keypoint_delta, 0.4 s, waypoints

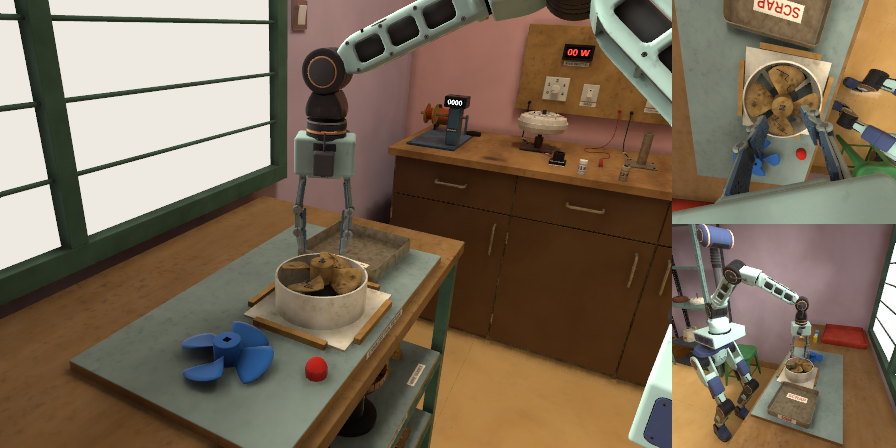R -8 354 776, 0 100 -1, 100 0 -5, 57. Base. Camera 510, 2 39 92, 100 -4 0

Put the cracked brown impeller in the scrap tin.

R500534507500499503500499502 B500500500
